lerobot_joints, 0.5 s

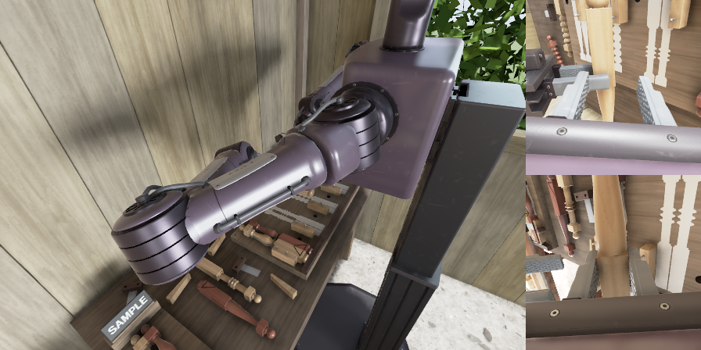R joints 82 56 -115 128 -28 -3 -32, 326 -24 990, 0 66 -75, 1 -75 -66, 29. L joints 74 67 -100 136 -38 -2 140, 303 43 1032, 0 -68 -73, 14 72 -68, 50. Torso joints 847. Base. Camera -32 596 1546, 48 -65 -59, -83 -56 -6
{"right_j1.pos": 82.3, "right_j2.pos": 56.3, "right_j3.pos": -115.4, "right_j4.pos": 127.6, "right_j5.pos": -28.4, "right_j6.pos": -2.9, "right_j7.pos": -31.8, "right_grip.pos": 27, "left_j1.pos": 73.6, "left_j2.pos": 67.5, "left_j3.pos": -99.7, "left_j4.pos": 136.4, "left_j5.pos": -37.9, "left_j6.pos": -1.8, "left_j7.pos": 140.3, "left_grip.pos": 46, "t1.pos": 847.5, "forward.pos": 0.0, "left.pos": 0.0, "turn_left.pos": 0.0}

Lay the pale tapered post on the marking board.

{"right_j1.pos": 87.9, "right_j2.pos": 67.6, "right_j3.pos": -119.3, "right_j4.pos": 133.3, "right_j5.pos": -46.5, "right_j6.pos": -10.0, "right_j7.pos": -34.1, "right_grip.pos": 0, "left_j1.pos": 84.7, "left_j2.pos": 70.1, "left_j3.pos": -101.1, "left_j4.pos": 132.9, "left_j5.pos": -51.8, "left_j6.pos": 3.6, "left_j7.pos": 96.1, "left_grip.pos": 42, "t1.pos": 847.9, "forward.pos": 0.1, "left.pos": 0.0, "turn_left.pos": 0.0}
